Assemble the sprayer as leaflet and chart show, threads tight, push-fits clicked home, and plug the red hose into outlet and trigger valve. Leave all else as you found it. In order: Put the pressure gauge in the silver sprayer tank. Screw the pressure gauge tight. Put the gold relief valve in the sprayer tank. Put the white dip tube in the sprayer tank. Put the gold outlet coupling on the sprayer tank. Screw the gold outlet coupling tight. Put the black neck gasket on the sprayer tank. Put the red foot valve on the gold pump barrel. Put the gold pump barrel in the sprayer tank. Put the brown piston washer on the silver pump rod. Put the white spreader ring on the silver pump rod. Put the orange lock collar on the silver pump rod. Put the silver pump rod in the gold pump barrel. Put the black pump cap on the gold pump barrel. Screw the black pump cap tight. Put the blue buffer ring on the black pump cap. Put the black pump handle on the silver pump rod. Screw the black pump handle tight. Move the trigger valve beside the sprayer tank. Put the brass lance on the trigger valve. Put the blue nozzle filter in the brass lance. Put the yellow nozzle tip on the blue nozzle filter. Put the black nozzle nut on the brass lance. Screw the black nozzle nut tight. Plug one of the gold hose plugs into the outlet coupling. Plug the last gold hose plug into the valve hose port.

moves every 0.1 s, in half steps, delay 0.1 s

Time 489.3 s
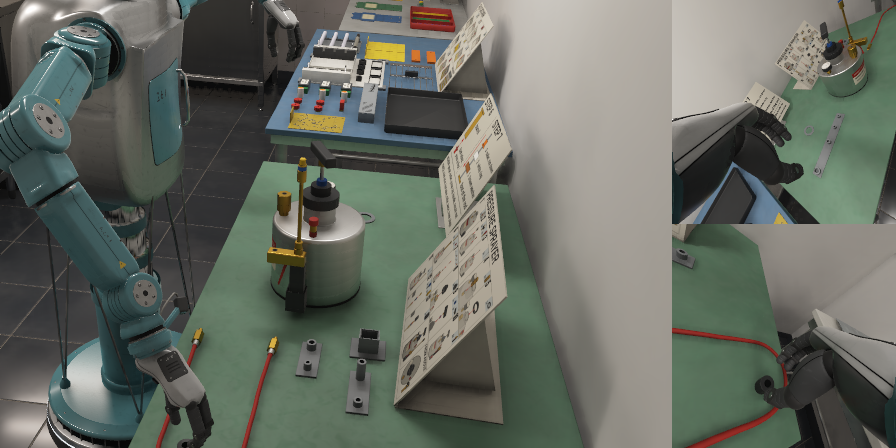C529 R454706450500600500570500429042t515518625i524575626m506576625e395602485 L472623698500600500418500558039t515480624i523426626m506426625e401598756

R499532501
R499528501
R500518500
hold
hold
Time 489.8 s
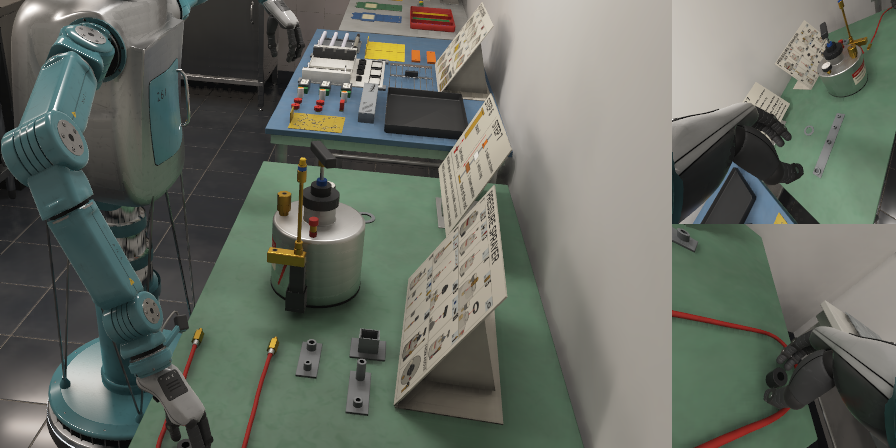C529 R454714450500600500570500429042t515518625i524575626m506576625e400607486 L472623698500600500418500558039t515480624i523426626m506426625e401598756

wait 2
Rt500504500i500497500m500497500
Rt500506500i500494500m500495500
Rt500506500
Rt500505500i500494500m500495500
Rt500505500i500494500m500495500
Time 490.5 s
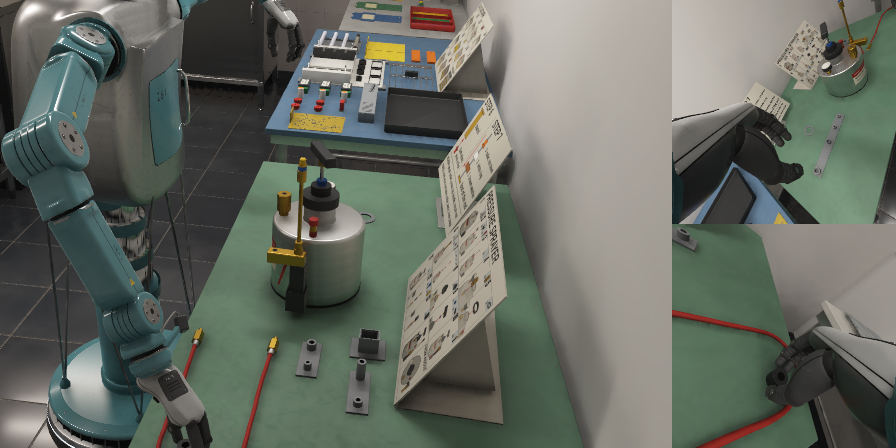C529 R454714450500600500570500429032t515524625i524570626m506571625e400607486 L472623698500600500418500558039t515480624i523426626m506426625e401598756

Rt500505500i500494500m500495500
Rt500505500i500494500m500495500
Rt500505500i500494500m500495500
Rt500501500i500498500m501500500
Rt500505498i499497499m500499499
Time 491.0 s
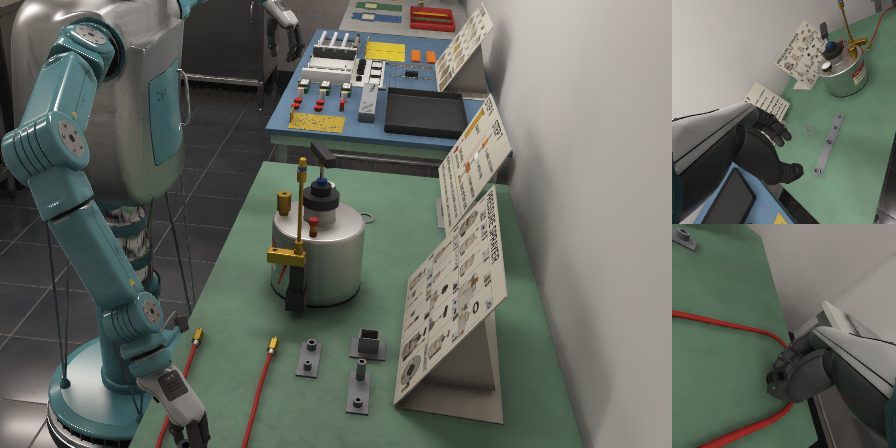C529 R454714450500600500570500429021t515528625i524563626m506565626e400607486 L472623698500600500418500558039t515480624i523426626m506426625e401598756

Rt500510497i499496498m500497498
Rt501512496i499495498m499495498
Rt501511497
Ri499494498
Ri499493498
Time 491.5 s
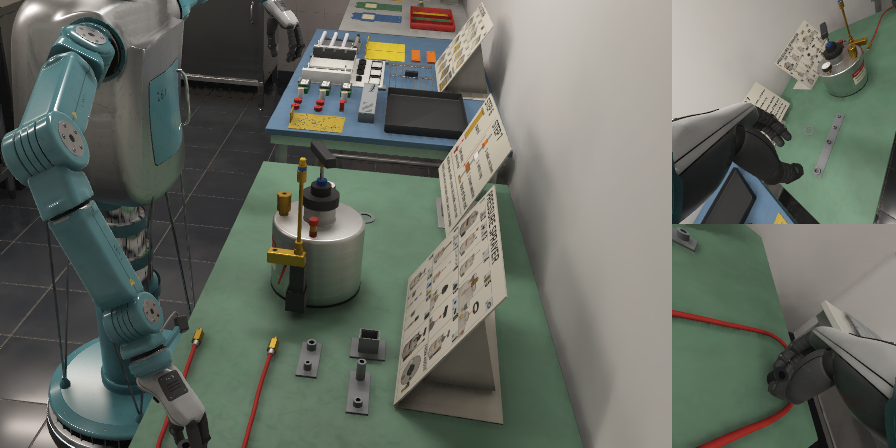C529 R454714450500600500570500429019t515530624i524563626m506565625e400607486 L472623698500600500418500558039t515480624i523426626m506426625e401598756

hold
hold
R500480500
R500464500e473478494
R500472500
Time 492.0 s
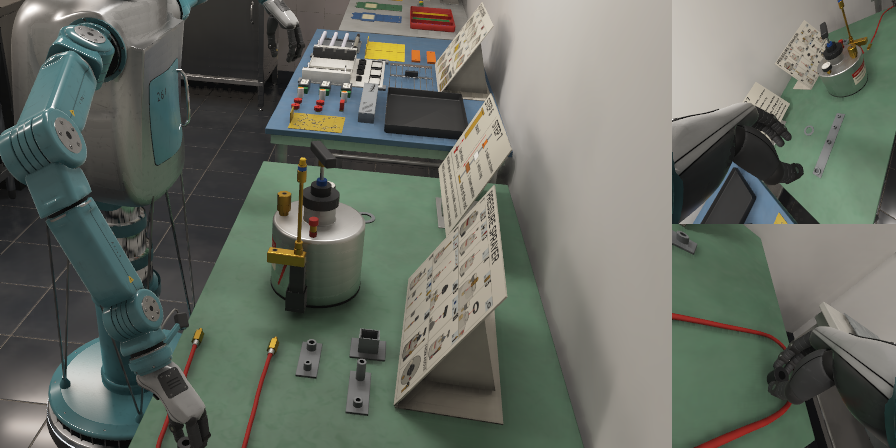C529 R454711450500600500570500429019t515530624i524563625m506565625e399606486 L472623698500600500418500558039t515480624i523426626m506426625e401598756

hold
hold
hold
B501499500
B505497500
